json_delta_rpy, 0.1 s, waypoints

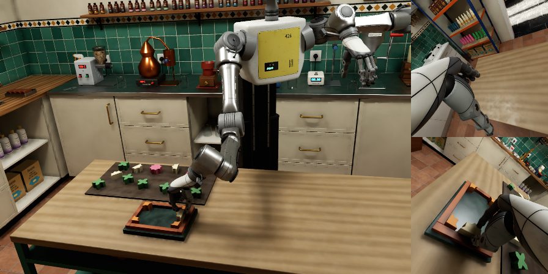R 555 -640 895, 0 0 -100, -64 -77 -1, 6, tips 16 35 134, 18 65 135, 7 49 67, -11 47 60. L 565 46 1263, 0 0 -100, -100 0 0, 104, tips 9 10 133, 25 -112 135, 6 -113 135, -11 -113 131. Base. Camera 1588 -875 1631, -87 29 -40, 34 94 -7

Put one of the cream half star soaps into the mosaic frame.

{"right": {"position": {"x": 0.7, "y": 1.4, "z": -8.4}, "rotation": {"roll": 0.0, "pitch": -0.1, "yaw": 0.0}, "grip": 0.00, "thumb": {"thumb_x": 1.8, "thumb_y": 17.7, "thumb_z": -5.7}, "index": {"index_x": 2.1, "index_y": -17.1, "index_z": -6.6}, "middle": {"middle_x": 0.0, "middle_y": 0.0, "middle_z": -0.1}, "ring": {"ring_x": 0.0, "ring_y": 0.1, "ring_z": 0.0}}, "left": {"position": {"x": 0.2, "y": 0.6, "z": -0.1}, "rotation": {"roll": -0.1, "pitch": 0.0, "yaw": 0.0}}, "base": {"forward": 0.0, "left": 0.1, "turn_left": 0.0}}
